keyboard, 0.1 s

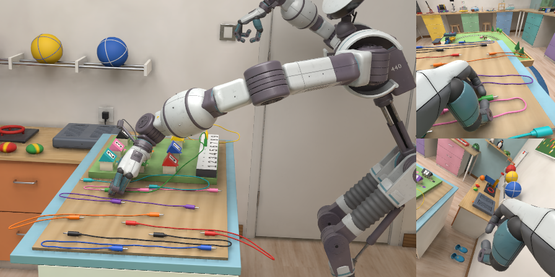R 197 287 2585, 0 100 -1, -99 0 10, 8, tips 24 38 133, 27 78 136, 8 54 93. L -281 681 1639, -48 87 -4, -10 -2 99, 2, tips 25 -42 132, 27 -75 134, 9 -54 89. Base. Camera 688, 1 28 96, 100 -5 0

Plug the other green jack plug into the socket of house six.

R> x1 L> index 0 1 0
